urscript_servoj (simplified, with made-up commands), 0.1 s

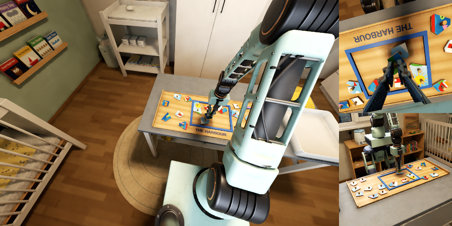R joints 4 36 1 116 -1 28 -5, 463 -22 77, 0 0 -100, -5 100 0, 12. Torso joints 363. Base. Camera -11 149 727, 54 11 -83, 20 -98 0
servoj([0.0639, 0.6239, 0.0157, 2.0262, -0.0200, 0.4920, -0.0831])
rq_move(232)
set_torso([0.363])
set_base([0.000, 0.000, 0.0000])

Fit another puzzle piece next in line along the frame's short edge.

servoj([0.0991, 0.6366, 0.1255, 2.0072, -0.1380, 0.5095, -0.3455])
rq_move(255)
set_base([0.000, 0.000, -0.0002])
